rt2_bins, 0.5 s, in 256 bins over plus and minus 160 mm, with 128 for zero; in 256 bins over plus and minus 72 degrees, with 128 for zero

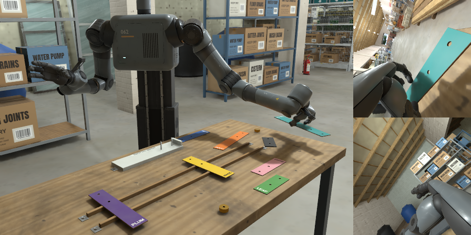R 472 -230 365, 86 51 6, 45 -81 36, 96, tips 17 -13 122, 29 106 123, 6 107 125, -18 107 121. L 77 697 82, -44 -31 -84, 66 -74 -8, 26, tips 16 -17 108, 27 -76 109, 6 -44 66, -13 -42 59. Base. Camera 1510 457 525, -94 -20 -28, -21 98 -2

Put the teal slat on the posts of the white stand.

0 128 128 128 128 128 128 0 128 128 128 128 128 128 128 128 128 128 128 128 162 75 144 129 129 74 225 129 126 128 128 129 127 128 128 127 128 128 128 128 128 128
